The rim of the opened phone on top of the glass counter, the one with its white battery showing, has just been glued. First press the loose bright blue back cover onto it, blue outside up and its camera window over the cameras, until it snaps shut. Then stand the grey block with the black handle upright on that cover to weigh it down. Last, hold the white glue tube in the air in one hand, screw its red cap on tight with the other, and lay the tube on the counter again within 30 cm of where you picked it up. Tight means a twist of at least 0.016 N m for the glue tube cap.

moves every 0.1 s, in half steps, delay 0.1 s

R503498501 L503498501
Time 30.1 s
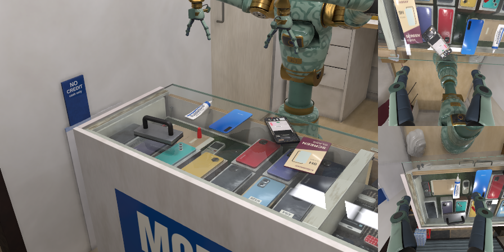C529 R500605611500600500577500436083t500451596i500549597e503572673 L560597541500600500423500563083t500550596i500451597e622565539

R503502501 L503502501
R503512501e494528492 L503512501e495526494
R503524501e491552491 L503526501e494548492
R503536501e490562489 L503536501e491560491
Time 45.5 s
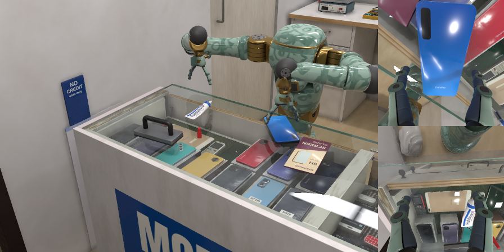C529 R500648611500600500577500436083t500450596i500549597e497631668 L564656539500600500400500493083t500550596i500451597e627620531

R490496476491522504500t500512500e497492488 L505486497
R480492454485536505500t500511500i500489500e494490474 L513476494
R469486433479550508500t500509499i500490499e491492455 L519468489
R461486415477556507500t500507500i500490500 L526458481
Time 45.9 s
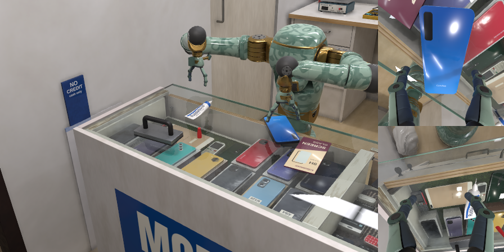C529 R498647605497600494567497426065t500461597i500538597e496630665 L565653538500600500400500493083t500550596i500451597e627619531

R455484404474558506500t500506500i500495500 L534450474
R453484398472554502500t500505500i500495500 L541446469
R453482398473552500500t500501500i500498500 L542444468
R453484398473550500500t500506500i500482497 L544446467e528472511
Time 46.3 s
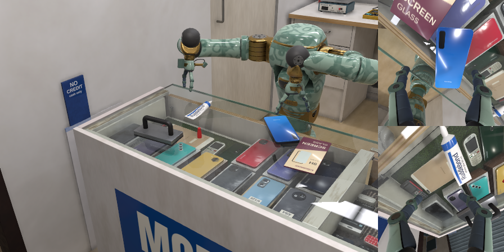C529 R488644585488597479531483406050t500469597i500530597e494629651 L572644533500600500400500493083t500550596i500451597e633616532

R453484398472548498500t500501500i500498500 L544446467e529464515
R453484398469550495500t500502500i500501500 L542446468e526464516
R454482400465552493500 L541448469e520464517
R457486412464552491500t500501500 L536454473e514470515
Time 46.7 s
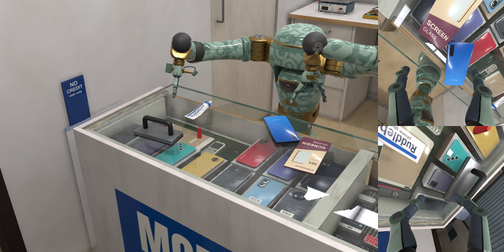C529 R477641562480592465495464407041t500471597i500523597e497628634 L581632525500600500400500493083t500550596i500451597e640610535

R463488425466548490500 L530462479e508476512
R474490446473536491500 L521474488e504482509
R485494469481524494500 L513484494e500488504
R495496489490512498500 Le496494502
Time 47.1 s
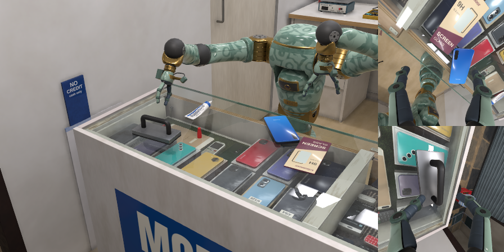C529 R469639545472584453463445425043t500472597i500527597e502626620 L587624520500600500400500493083t500550596i500451597e643604538

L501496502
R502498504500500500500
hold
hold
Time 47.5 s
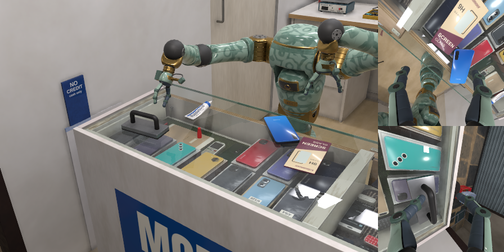C529 R468638543471582451458443430043t500472597i500527597e503626619 L587623520500600500400500493083t500550596i500451597e644603538

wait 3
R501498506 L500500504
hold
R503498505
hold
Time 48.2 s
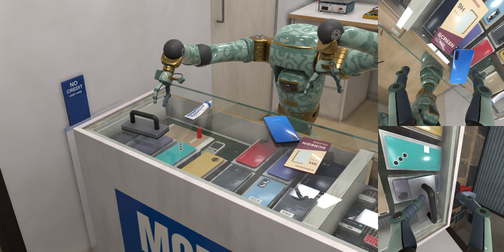C529 R468638544471582451458443429043t500472597i500527597e502626620 L587624520500600500400500493083t500550596i500451597e644604538

hold
R495500509496500502500
R488500517495502503500
R478502528492502506500
R467504538488502508500
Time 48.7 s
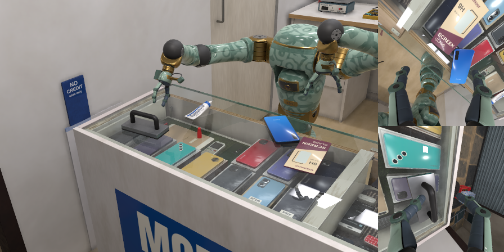C529 R467638544470581450458442430043t500472597i500527597e501627622 L587624520500600500400500493083t500550596i500451597e644604538

R461504543485502510500
R463504543484502508500
R474502533489502505500
R484500521494502505500
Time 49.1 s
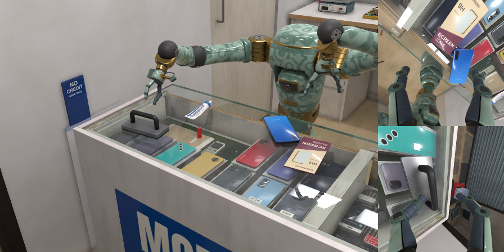C529 R459639553464573442461432438043t500472597i500527597e497632632 L587624520500600500400500493083t500550596i500451597e644604538

R492500511
hold
hold
hold
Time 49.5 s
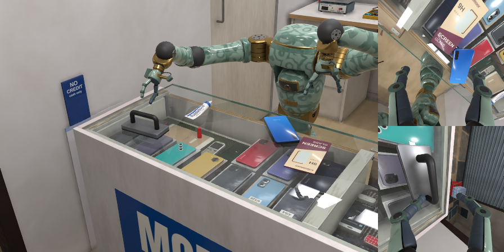C529 R456640555462571441462429440043t500472597i500527597e496633635 L587624520500600500400500493083t500550596i500451597e644604538

hold
hold
R503498501
hold
R503498501
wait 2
R499506498
R497516495
R495530489
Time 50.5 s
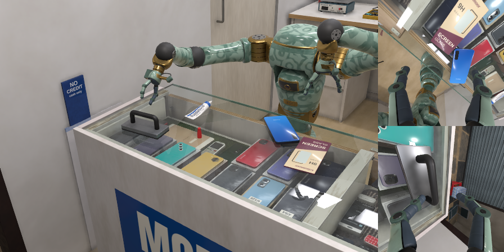C529 R456641555462571441462430440043t500472597i500527597e496633634 L587624520500600500400500493083t500550596i500451597e644604538

R490540485
R487544482
R486542480
R489532483
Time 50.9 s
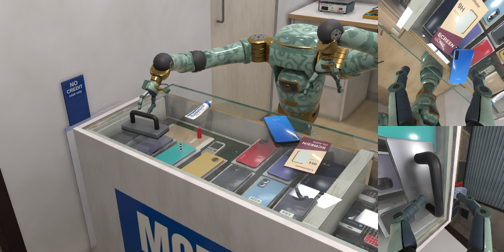C529 R453649551462571441462430440043t500472597i500527597e497636631 L587624520500600500400500493083t500550596i500451597e644604538

R495520489
R498510496
hold
hold
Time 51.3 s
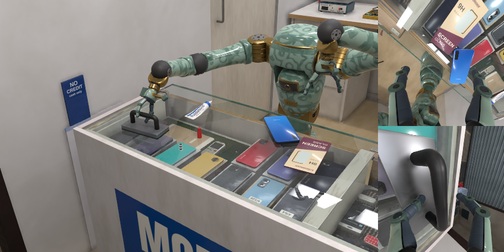C529 R452654548462571441462429440043t500472597i500527597e499638628 L587624520500600500400500493083t500550596i500451597e644604538

hold
Rt500505500i500495500
hold
Rt500505500i500495500
Rt500505500i500495500
Rt500505500i500495500
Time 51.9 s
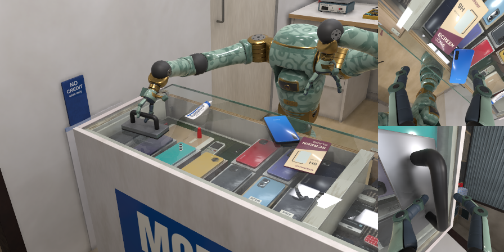C529 R452654548462571441462430440034t500477597i500522597e499638628 L587624520500600500400500493083t500550596i500451597e644604538

Rt500506500i500495500
Rt500506500i500495500
Rt500506500i500495500
Rt500506500i500495500
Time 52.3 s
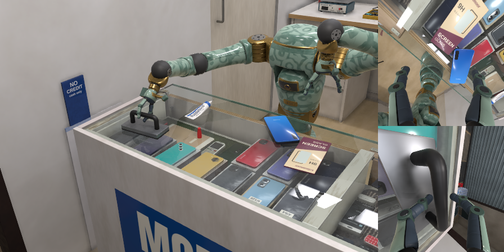C529 R452654548462571441462430440022t500484597i500517597e499638628 L587624520500600500400500493083t500550596i500451597e644604538

Rt500506500i500495500
Rt500506500i500495500
Rt500506500i500495500
Rt500506500i500494500
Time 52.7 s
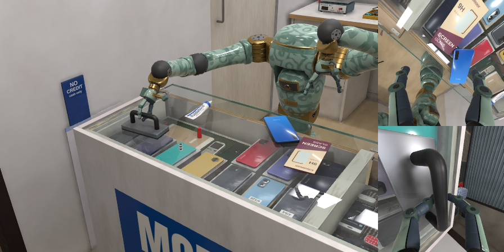C529 R452654548462571441462430440009t500491597i500511597e499638628 L587624520500600500400500493083t500550596i500451597e644604538

Rt500506500i500494500
Rt500501500i500494500
Rt500500499i500494500
Rt500508496i500493496
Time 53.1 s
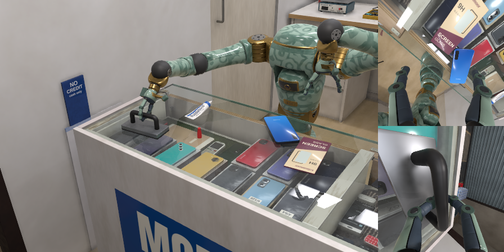C529 R452654548462571441462430440000t500494598i500505597e499638628 L587624520500600500400500493083t500550596i500451597e644604538

Rt500519488i500479484
Rt500529477i500468466
Rt500532468i500467454
Rt500531469i500467457
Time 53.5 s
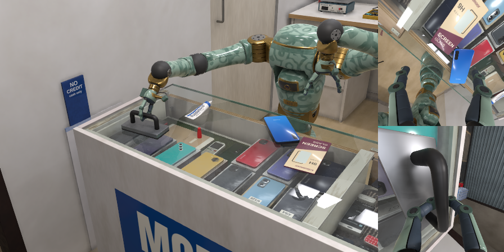C529 R452654548462571441462430440000t500496596i500501594e499638628 L587624520500600500400500493083t500550596i500451597e644604538

Ri500468458
Ri500468459
R504490503
R504490505
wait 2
R512484503500498500500
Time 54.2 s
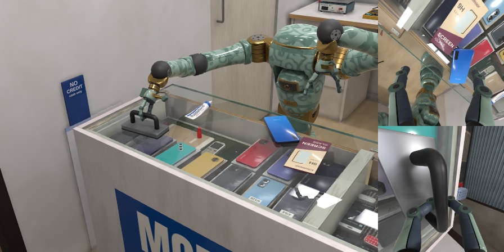C529 R451654548462571441462430440000t500496596i500500594e499638628 L587624520500600500400500493083t500550596i500451597e644604538

R523474502
R540458500500492500500
R555444502500484500500i500470460
R565444501499472498500
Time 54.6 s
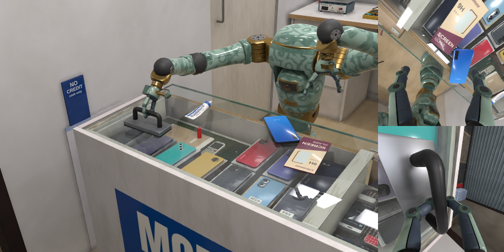C529 R456650548464571440464430439000t500495596i500499593e498637629 L587623520500600500400500493083t500550596i500451597e644604538

R569452500499462498500
R572462498500456500500
R575466499500452500500e500492504
R580470499500450500500e501492497
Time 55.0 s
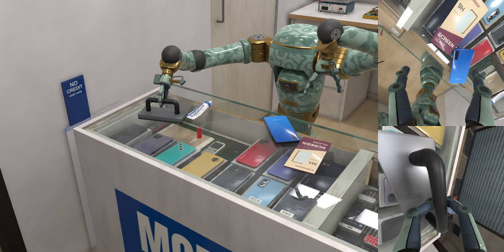C529 R470641547480571432480429432000t500495596i500499593e497635632 L587623520500600500400500493083t500550596i500451597e644604538

R581470498500452500500e504496489
R585476496500452500500e506500484
R587480495500450500500e506500481
R589482496500450500500e508502476
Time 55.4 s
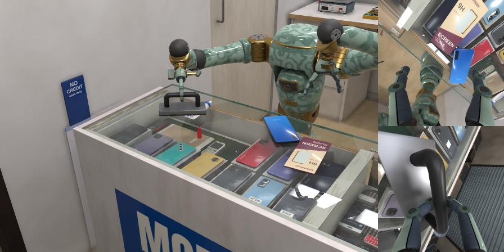C529 R485637546502571429502429429000t500495596i500499593e497635631 L587624520500600500400500493083t500550596i500451597e644603538

R592484497502452499500e510500471
R594488496502452499500e512498470
R593490495500452500500
R591494495500452500500
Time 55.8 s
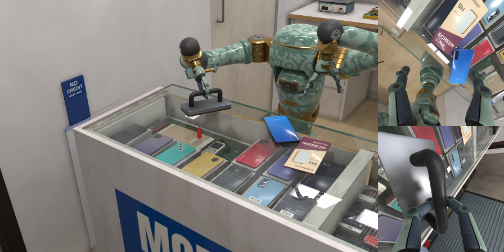C529 R507634544531571436530429436000t500495596i500499593e499635627 L587624520500600500400500493083t500550596i500451597e644603538

R591498495500452500500
R589500495500450500500
R587500495500450500500
R584504495500452500500
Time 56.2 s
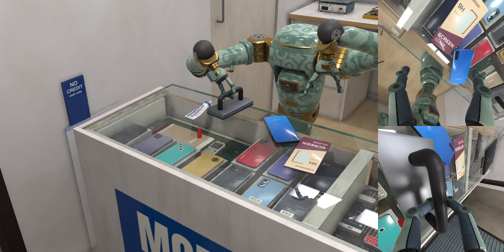C529 R527635542552571451551429452000t500495596i500499593e503637618 L587624520500600500400500493083t500550596i500451597e644603538

R581506496500452500500
R578508495501452502500
R573512495501452502500
R567514496500452500500
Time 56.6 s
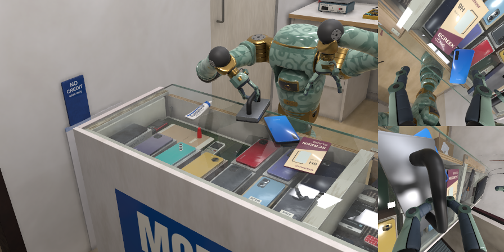C529 R545638541565571473565429473000t500495596i500499593e510638608 L587624520500600500400500493083t500550596i500451597e644603538

R562516499500452500500
R557520499500458500500
R550522498500466500500
R538518499500476500500
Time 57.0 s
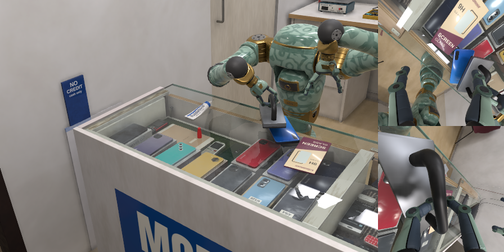C529 R559643540571570497570429496000t500495596i500499593e520639598 L587624520500600500400500493083t500550596i500451597e644603538

R525510501501488502500e519496489
R511502504499496503500e508494494
R503496505498498501500e505496496
Re502496499
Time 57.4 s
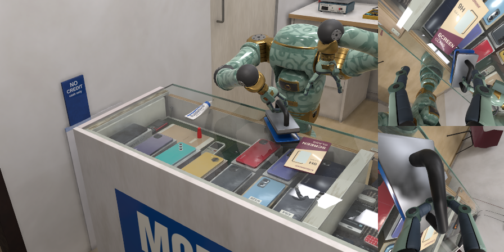C529 R566647539570571505571429505000t500495596i500499593e524639595 L587624520500600500400500493083t500550596i500451597e644603538

hold
hold
hold
hold
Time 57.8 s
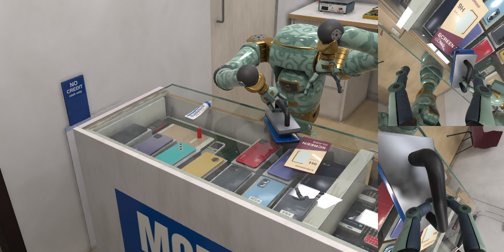C529 R566647539571571505570429505000t500495596i500499593e524639595 L587624520500600500400500493083t500550596i500451597e644603538

R497494504
R495496504
hold
hold
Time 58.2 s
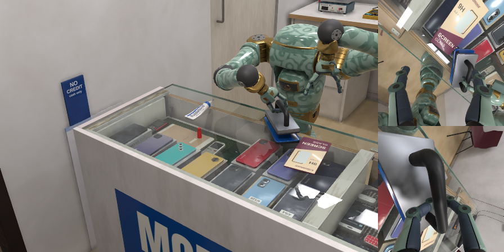C529 R565647539571571505570429505000t500495596i500499593e524639595 L587624520500600500400500493083t500550596i500451597e644603538

hold
R497494504
R497498504500502500500
R499502503
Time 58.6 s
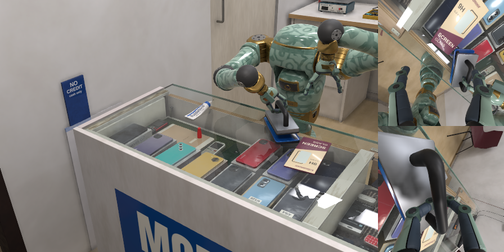C529 R565647539571571505570429505000t500495596i500499593e524639595 L587624520500600500400500493083t500550596i500451597e644603538

R499502503500502500500
R499502503
R500502504499502503500
R498504505
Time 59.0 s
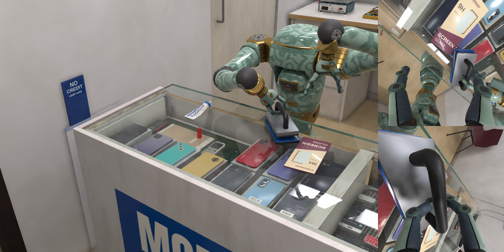C529 R565649539571570505570429504000t500495596i500499593e524641596 L587624520500600500400500493083t500550596i500451597e644603538

R497504504500502500500
R497504504
R500502504
R500504504
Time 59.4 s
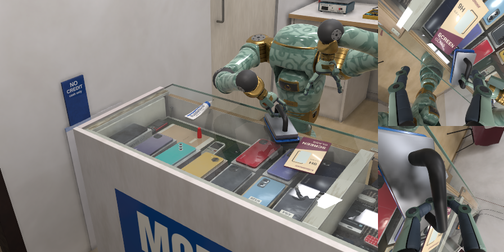C529 R565651539571570504570429503000t500495596i500499593e523642596 L587624520500600500400500493083t500550596i500451597e644603538

R499508503
R497492504
hold
hold
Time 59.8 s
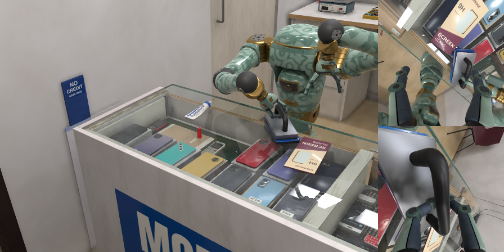C529 R565651539571571504571429503000t500495596i500499593e523642596 L587624520500600500400500493083t500550596i500451597e644604538

R500494504
hold
hold
R502500504t500531471i500470461
Rt500524482i500477477
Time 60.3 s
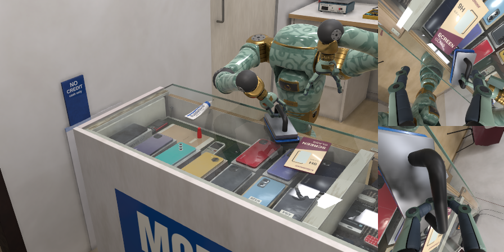C529 R565651539571571504570429503000t500495596i500499593e523642596 L587624520500600500400500493083t500550596i500451597e644604538

R500498504t500503496i500498496
Rt500483501i500522504
Rt500479501i500525504
Rt500481501
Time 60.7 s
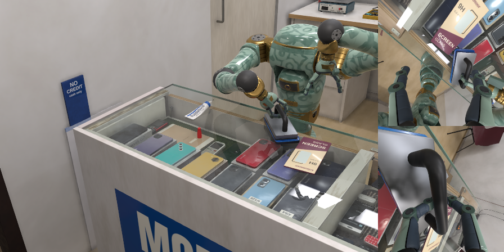C529 R565651539571571504571429503007t500488596i500506595e523642596 L587624520500600500400500493083t500550596i500451597e644604538

Rt500491500
Rt500498500
hold
Rt500501500
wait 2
R495488503t500499500i500501500 Lt500491500i500512500
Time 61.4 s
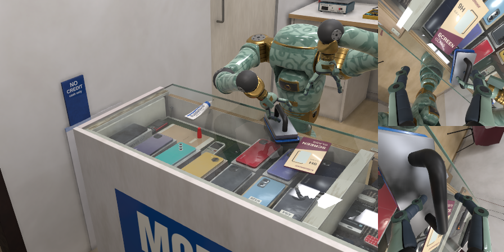C529 R565651539571571504571429503038t500475596i500524597e523642596 L587624520500600500400500493083t500550596i500451597e644604538

R488478503 Lt500488500
R479460503 L495498504498502501500t500489500i500511500
R470446503 L487502506499508503500t500491499i500510499
R462442509503504505500 L465508510496520506500t500493500i500511500
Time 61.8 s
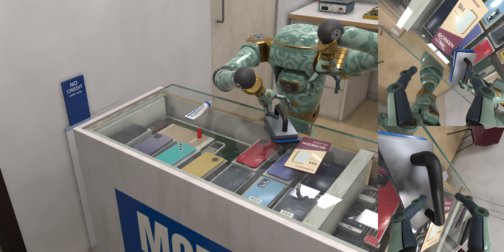C529 R563647539571571504571429503039t500474596i500525597e523639596 L587624520500600500400499493066t500539597i500462597e643603538

R452446519506508513500 L441514516494532510500t500494500i500512500
R440458536510514520500e468454525 L412520521490540512500t500495500i500512500
R432476549513520527500e452456543 L393526523488544512500t500494500i500505500
R425494561515524531500e443460557 L383528526488544512500t500493500i500505500
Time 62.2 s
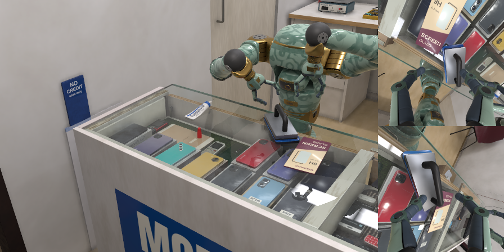C529 R553636542565576503576436496040t500474596i500525597e519630598 L575627522493600496401494515046t500531597i500474597e637603537

R422506569514524533500e443468566 L383528526488542512500t500492500i500503500
R422514574513524531500e446476576 L387528524487538511500t500495500i500503500
R423520575510524531500e452488575 L390528525487536509500t500496499i500509498
R423524575510524529500e455492577 L390528525487534509500t500497500i500501500
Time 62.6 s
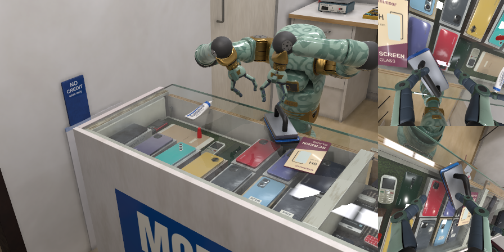C529 R536637556545589502586456475040t500474596i500525597e507623613 L550633527483598491411488545033t500523597i500479597e619604536

R425526574508526530500e464488582 L389528523487536509500t500493499i500509498
R427526574506528530500e471488581 L387528524485538510500t500499501i500497501
R430526572504528531500 L387528524482540509500
R437524567504528531500 L392526521479542508500t500502500
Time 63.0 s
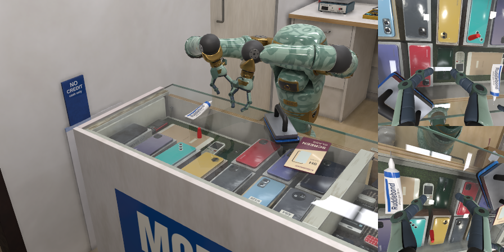C529 R521642570528596500587475459040t500474596i500525597e498621631 L528639531475596488425489565023t500518596i500484596e599607541

R446520558503528530500 L403526521478542509500
R462514541502522526500 L429518515481534507500
R477508525500516518500 L458510509487524504500
R492502511500508509500 L484504503493512504500
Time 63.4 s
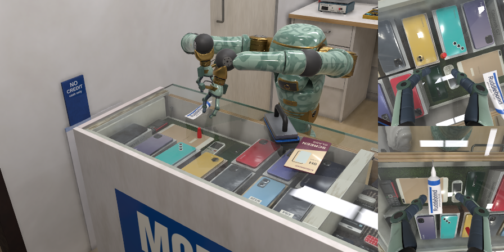C529 R506648584504600499580496440040t500474596i500525597e496622644 L504645536465592482451498587028t500520596i500481597e582613551

L498500501
R503498501
hold
hold
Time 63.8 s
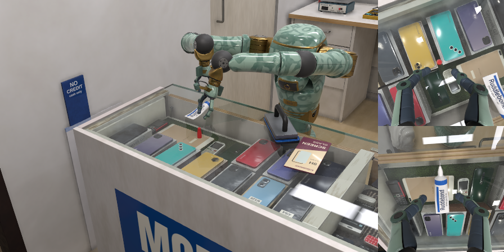C529 R505648585500600499577500437040t500474596i500525597e495622646 L501646536462591481456500590029t500520596i500480597e580614552

hold
R505498497 L507498501
R507498496 L509498500
hold
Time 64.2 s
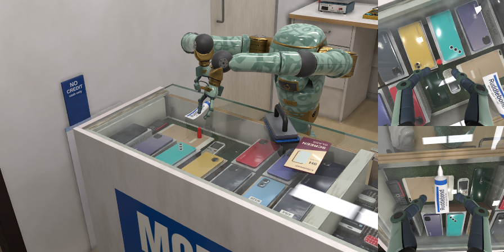C529 R505648585500600499578499437040t500474596i500525597e495622646 L501646536462591481456500590029t500520596i500480597e580614552

hold
hold
R503506501 L503506501
R503514501500502500500 L501514497
R503526501 L498528496
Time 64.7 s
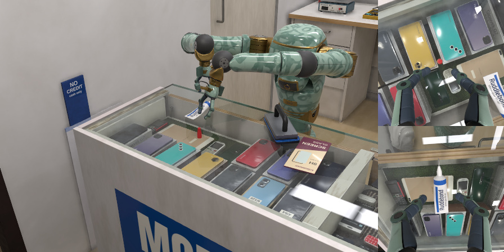C529 R505649585500600499578499437040t500474596i500525597e495622645 L501646536462591481456500590029t500520596i500480597e580614552

R501536502 L496538495
R501542502 L493544495
R504542503 L496544495
R503532501 L498534496
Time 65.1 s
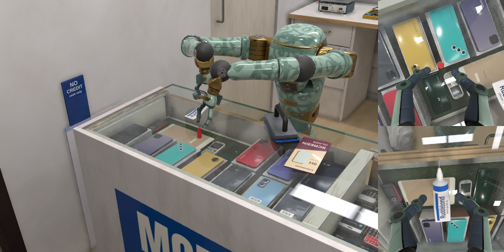C529 R505656585500600499577499436040t500474596i500525597e495626647 L499654534462591481456500590029t500520596i500480597e579618552

R503522501 L499522498
hold
R503502501500502500500 L504502500
hold
